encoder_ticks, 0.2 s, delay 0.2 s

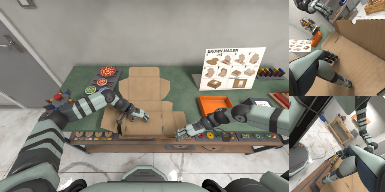R joints 127 66 22 121 24 -38 -138, 310 -210 889, -7 23 -97, -22 95 24, 78, tips 12 -6 105, 18 85 106, 4 85 105, -10 85 102. L joints 65 33 101 93 57 -2 -127, 439 29 818, -1 -2 -100, 0 100 -2, 77, tips 13 6 105, 18 -84 105, 4 -84 106, -11 -85 102. Torso joints 743. Base. Head 0 52. Camera 129 -1 1469, 61 0 -79, 0 -100 0
3491,2803,2301,3424,2324,1611,475,78,12,-6,105,18,85,106,4,85,105,-10,85,102,2790,2420,3194,3104,2692,2026,599,77,13,6,105,18,-84,105,4,-84,106,-11,-85,102,743,0,0,2048,2049,2641

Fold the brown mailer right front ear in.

3391,2792,2264,3400,2276,1605,363,77,12,-6,105,17,84,106,4,84,105,-10,85,102,2779,2413,3190,3083,2683,2025,581,77,13,6,104,18,-84,105,3,-85,105,-10,-85,102,743,0,0,2048,2049,2639
